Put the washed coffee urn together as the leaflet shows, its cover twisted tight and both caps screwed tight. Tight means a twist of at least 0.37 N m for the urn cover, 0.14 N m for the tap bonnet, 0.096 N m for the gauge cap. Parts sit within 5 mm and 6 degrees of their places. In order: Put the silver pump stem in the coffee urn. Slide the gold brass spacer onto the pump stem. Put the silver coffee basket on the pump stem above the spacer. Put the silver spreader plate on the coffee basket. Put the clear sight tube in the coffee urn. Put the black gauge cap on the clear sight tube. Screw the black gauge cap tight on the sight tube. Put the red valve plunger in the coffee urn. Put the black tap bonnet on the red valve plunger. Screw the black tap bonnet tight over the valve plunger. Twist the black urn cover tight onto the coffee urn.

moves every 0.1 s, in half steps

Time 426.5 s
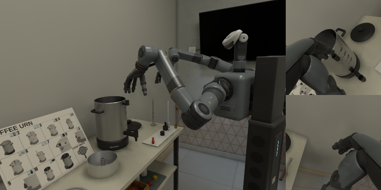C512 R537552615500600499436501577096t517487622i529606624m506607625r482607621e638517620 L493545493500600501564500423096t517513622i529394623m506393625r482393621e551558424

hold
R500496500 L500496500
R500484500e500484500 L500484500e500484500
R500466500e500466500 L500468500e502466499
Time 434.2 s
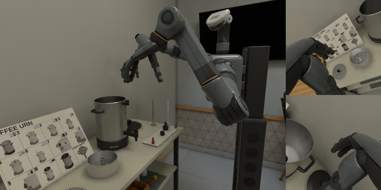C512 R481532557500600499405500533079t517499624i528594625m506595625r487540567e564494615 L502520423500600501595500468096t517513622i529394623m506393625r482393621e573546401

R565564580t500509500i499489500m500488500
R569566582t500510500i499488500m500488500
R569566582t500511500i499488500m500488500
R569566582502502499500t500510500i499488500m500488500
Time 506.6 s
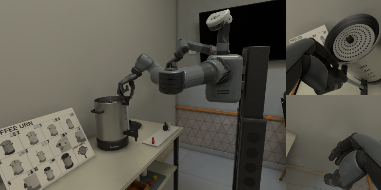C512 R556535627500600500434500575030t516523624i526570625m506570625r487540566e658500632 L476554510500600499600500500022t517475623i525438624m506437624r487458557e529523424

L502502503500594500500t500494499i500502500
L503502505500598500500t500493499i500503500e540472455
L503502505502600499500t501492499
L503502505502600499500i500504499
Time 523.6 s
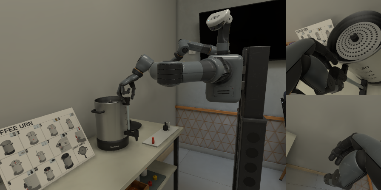C512 R556535627500600500434500575030t516523624i526570625m506570625r487540566e658500632 L477556510500600500597500523036t517479624i526427625m506427624r487460567e526516427

L503500501i499505500m500505500
L504500502500498500500t500495500i499506500m500506500
Lt500501500i499506500m500506500
Li499506500m500505500
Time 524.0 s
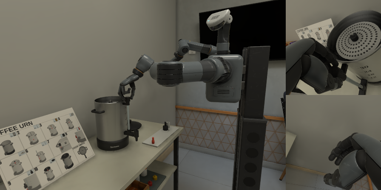C512 R556535627500600500434500575030t516523624i526570625m506570625r487540566e658500632 L477556510500600500597500523025t516475624i525433625m506433625r487460567e526517428

Lt501497499i500502499m500501499
L503500501500498500500t501492499i500503499m500502499r500499499
Lt501489498i500503498m500503498r500500497
L503498501500510500500t501491498i500505498
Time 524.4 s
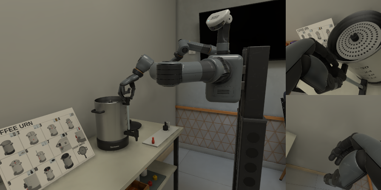C512 R556535627500600500434500575030t516523624i526570625m506570625r487540566e658500632 L477556510500600500597500524023t517473624i525434625m506434625r487460565e526517428

L501500502500526500500i500506498m500505498r500500497
L501500502500552500500r500500497
L501500502500576500500r500500497
L501500502502592499500i500505499r500500497
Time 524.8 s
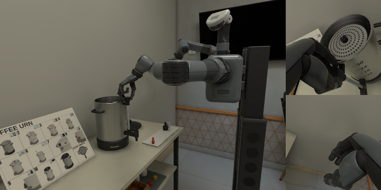C512 R556535627500600500434500575030t516523624i526570625m506570625r487540566e658500632 L477556510500600500599500487022t517473623i525435624m506435624r487460562e532514420

L501500502501598497500
L502500503500598500500r500499497
L502500503500596500500
L501500502502594499500
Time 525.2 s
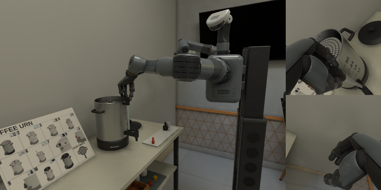C512 R556535627500600500434500575030t516523624i526570625m506570625r487540566e658500632 L477556510500600499565499424022t517474623i525436624m506435624r487459558e539510414

L502500503502594499500t500491498r500499498
L502500503500598500500
L502500503500600500500e452528544
L502500503500600500500
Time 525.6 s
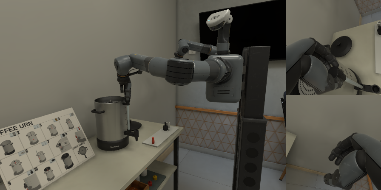C512 R556535627500600500434500575030t516523624i526570625m506570625r487540566e658500632 L478556510500600500498500400022t516475623i525436624m506436624r487458556e532515420

L502500503499602498500
L502500503499600498500
L502498503499596498500
L502498503497578499500e463506569
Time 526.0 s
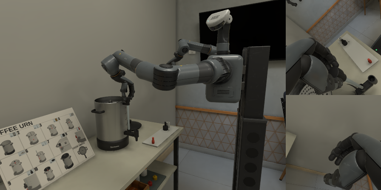C512 R556535627500600500434500575030t516523624i526570625m506570625r487540566e658500632 L478556510500600501431501427022t517475624i525436624m506436624r487458556e521521435

L502498503497554499500
L504498502498530501500i500503500m500501500r500499500
L502498503498512501500
hold
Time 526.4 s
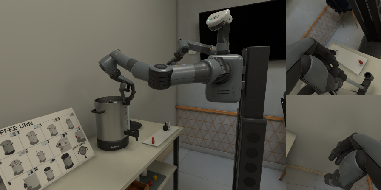C512 R556535627500600500434500575030t516523624i526570625m506570625r487540566e658500632 L478556510500600501415501448023t517475624i525436625m506436624r486457556e518521441

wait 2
Lt499491498i500504499m500502499
Lt499496499i500502499m500501499
L502500503t500501500i500499500m500499500
L502500503498502501500
L501500502497500499500t500501500i500498500m500498500
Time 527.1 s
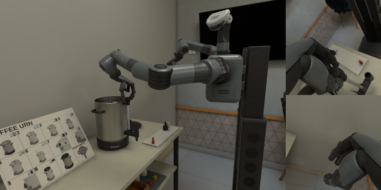C512 R556535627500600500434500575030t516523624i526570625m506570625r487540566e658500632 L478556511500600501415501448025t518476624i525435625m506435624r486457556e518521442

L501500502497488499500t500501500i500497500m500497500
L501500502498470501500t500503500i500496500m500496500
L502500499498444501500t499505499i501493500m500493500r500502504
L501500497500420500500r500503506e538486429
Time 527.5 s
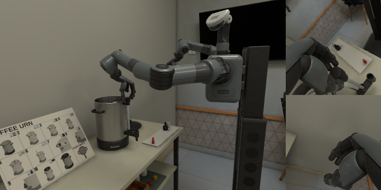C512 R556535627500600500434500575030t516523624i526570625m506570625r487540566e658500632 L478556511500600500429500430033t517480624i526430625m506431624r486458557e520521437

L501500497500406500500t499503500r500502508
L501500497500402500500t500499500i500499500
L500500500501400502500r500500504
L498500501501400502500t500497500
